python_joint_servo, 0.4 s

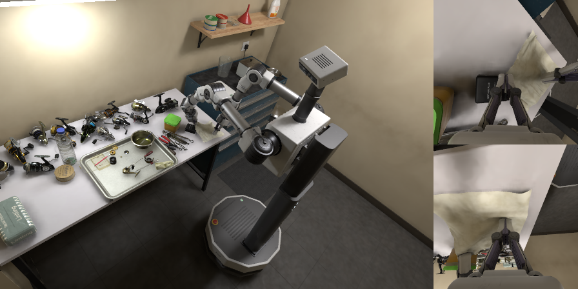R joints 107 -17 95 88 -29 27, 529 -42 769, 3 44 -90, -100 9 1, 0. L joints 101 -11 64 48 -43 101, 649 40 807, -1 -48 -88, -78 -54 31, 2. Torso joints 678. Camera -225 1028 1940, 40 -60 -70, -69 -70 21
right.servo_j([1.868, -0.295, 1.655, 1.529, -0.512, 0.473])
right.gripper.move(0.000)
left.servo_j([1.770, -0.196, 1.120, 0.838, -0.745, 1.770])
left.gripper.move(0.002)
torso.move(0.678)

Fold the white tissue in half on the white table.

right.servo_j([1.871, -0.299, 1.674, 1.553, -0.513, 0.450])
left.servo_j([1.770, -0.196, 1.120, 0.837, -0.746, 1.771])
left.gripper.move(0.000)
